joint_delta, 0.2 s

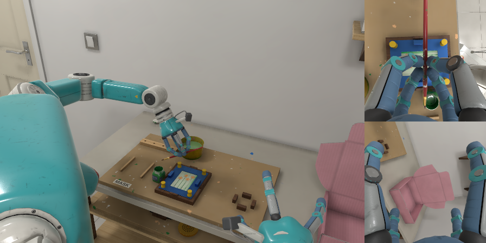R joints 14 47 19 125 94 -65 46, 438 -284 361, 59 78 -22, 78 -48 40, 126, tips 0 -73 123, 72 0 123, 0 72 123, -72 0 123. L joints 47 66 -47 109 -95 59 -50, 485 229 160, 28 -49 -83, -19 -87 45, 9, tips 0 11 122, 11 0 122, 0 -12 122, -11 0 122. Torso joints 477. Base. Camera 104 -590 771, 37 80 -48, 91 -41 1

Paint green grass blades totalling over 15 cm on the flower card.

L424540554526555408436491t500496498i493500497m500506497r506500497
